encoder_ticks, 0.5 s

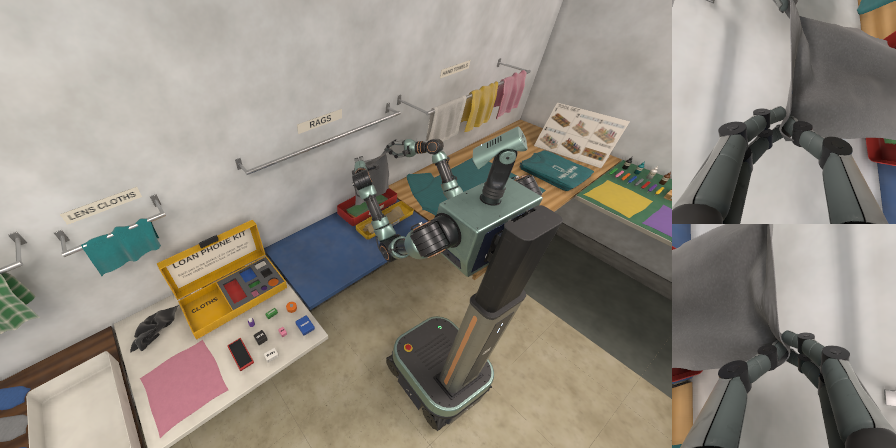R joints 38 -3 98 29 -70 -15, 724 -103 1149, 81 50 -31, 34 4 94, 0, tips 0 -5 147, 12 6 147, -12 6 148. L joints 34 -7 104 27 -71 -12, 700 88 1148, 82 -50 -28, -34 -3 -94, 0, tips 0 7 147, 12 -6 148, -12 -3 148. Torso joints 700. Base. Camera -455 886 2072, 63 -36 -69, -51 -86 -3
2481,2010,3163,2379,1248,1879,0,0,-5,147,12,6,147,-12,6,148,2431,1973,3233,2350,1244,1913,0,0,7,147,12,-6,148,-12,-3,148,700,0,0,2048

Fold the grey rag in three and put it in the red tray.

2514,2008,3048,2382,1302,1855,0,0,9,139,12,-6,142,-12,-6,142,2462,1989,3125,2369,1298,1895,0,0,-7,140,12,6,143,-12,9,143,700,0,0,2048
